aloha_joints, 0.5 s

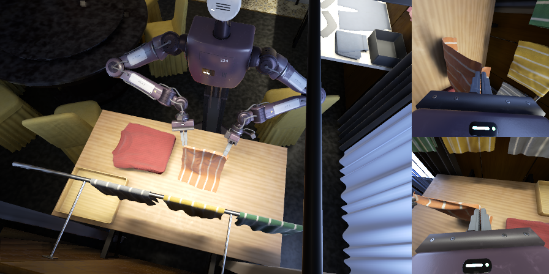R joints 49 62 -85 137 -12 -61 -90, 432 -90 1131, 72 23 -65, 28 -96 -3, 3. L joints 18 67 -58 137 -6 -52 -7, 435 129 1118, 72 -25 -65, 67 0 74, 2. Torso joints 940. Base. Camera 942 78 2265, -45 -5 -89, -20 98 4
[0.315, 1.176, -1.005, 2.389, -0.098, -0.912, -0.124, 0.02, 0.849, 1.079, -1.481, 2.391, -0.211, -1.069, -1.570, 0.03, 0.940, 0.000, 0.000, 0.000]

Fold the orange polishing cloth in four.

[0.233, 1.219, -1.068, 2.395, -0.012, -0.850, -0.170, 0.00, 0.803, 1.117, -1.630, 2.405, 0.028, -1.017, -1.739, 0.05, 0.940, 0.000, 0.000, 0.000]
